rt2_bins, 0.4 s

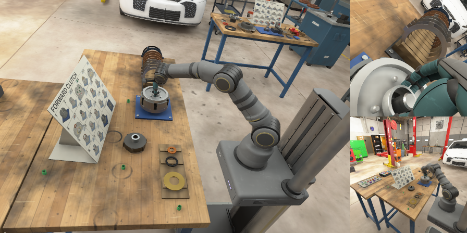R 463 -412 971, -1 -1 -100, -3 -100 1, 40, tips 13 11 105, 20 64 106, 5 65 105. Base. Camera 583 597 1660, -19 -75 -63, -98 11 17

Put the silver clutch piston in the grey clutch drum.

0 127 128 109 128 128 128 176 128 128 128 128 128 128 128 128 128 128 128 128
